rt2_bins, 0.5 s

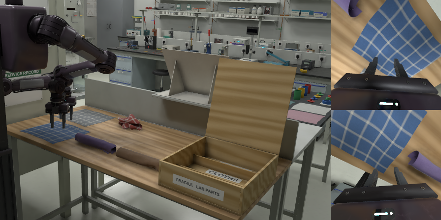R 253 -2 934, -1 0 -100, 59 -81 0, 47. L 377 87 932, -1 0 -100, -59 81 0, 47. Base. Camera -858 -1447 1544, 79 55 -28, 58 -81 4

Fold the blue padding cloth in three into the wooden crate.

0 130 158 108 127 128 64 153 141 122 108 127 128 64 154 128 128 128
